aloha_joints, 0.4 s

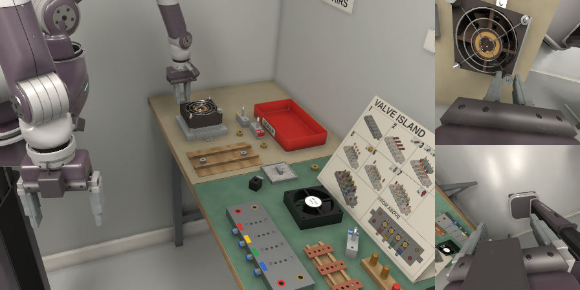R joints 45 -7 38 129 0 21 41, 218 -343 300, 0 0 -100, -100 -6 0, 94. L joints 45 54 29 77 1 20 68, 356 486 101, 1 0 -100, -91 -41 -1, 26. Torso joints 924. Base. Camera 455 -880 799, 2 84 -55, 100 -1 2
[0.791, 0.936, 0.508, 1.341, 0.011, 0.349, 1.189, 0.27, 0.782, -0.123, 0.655, 2.247, 0.007, 0.358, 0.718, 1.00, 0.924, 0.000, 0.000, 0.000]

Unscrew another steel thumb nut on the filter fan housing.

[0.789, 0.934, 0.512, 1.336, 0.003, 0.352, 0.240, 0.27, 0.782, -0.123, 0.655, 2.246, 0.007, 0.358, 0.718, 1.00, 0.924, 0.000, 0.000, 0.000]
